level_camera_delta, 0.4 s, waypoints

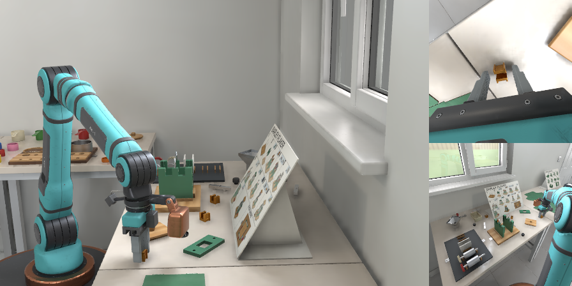R -199 576 1174, 0 100 0, 23 0 97, 45. Camera 586, 0 24 97, 100 2 0

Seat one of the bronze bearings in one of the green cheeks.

R500506501500500500500
